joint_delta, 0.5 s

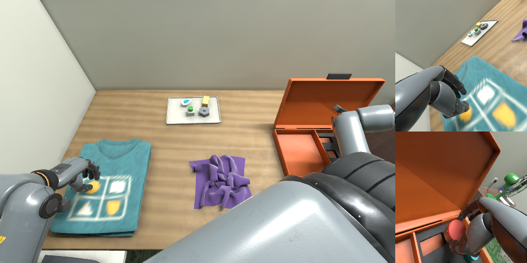R joints -29 27 43 101 11 -65 48, 196 -749 86, 3 -7 -100, 14 -99 8, 28, tips 17 15 123, 26 74 125, 6 45 64, -14 43 56. L joints -6 35 -19 136 32 -77 4, 437 165 127, -2 1 -100, -81 58 2, 14, tips 17 -31 124, 25 -62 125, 6 -62 125, -14 -63 121. Torso joints 710. Base. Camera 114 -35 655, 52 -28 -81, -47 -88 0

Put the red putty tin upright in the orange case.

R531527500377488569514485t502514498i499487498m500500500r500500500 L500500500500500500500499t500500500i500500500m500501500r500500500 B500500500
